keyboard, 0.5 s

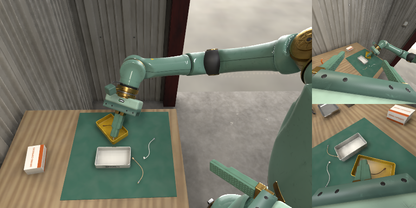R -110 615 426, -27 69 -67, -93 0 37, 0. L 63 333 129, -65 29 70, 75 5 66, 110. Camera 633, 2 74 67, 100 -3 0

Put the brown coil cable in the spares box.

R> r42 s2 e1
